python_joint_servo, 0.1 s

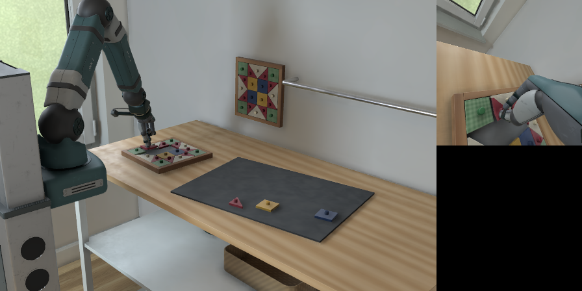R joints -32 32 119 -7 -9, 505 287 44, 5 -8 -100, 78 63 -1, 0, tips 16 36 124, 16 54 126, 7 43 68. Torso joints 572. Base. Camera -488 -1322 710, 60 73 -34, 77 -64 0
arm.servo_j([-0.554, 0.559, 2.068, -0.129, -0.152])
arm.gripper.move(0.000)
arm.move_thumb(0.016, 0.036, 0.124)
arm.move_index(0.016, 0.054, 0.126)
arm.move_middle(0.007, 0.043, 0.068)
torso.move(0.572)
base.move(0.000, 0.000, 0.000)

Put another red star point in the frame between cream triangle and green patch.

arm.servo_j([-0.562, 0.568, 2.065, -0.133, -0.149])
arm.move_thumb(0.017, 0.040, 0.123)
arm.move_index(0.017, 0.050, 0.125)
arm.move_middle(0.006, 0.043, 0.068)
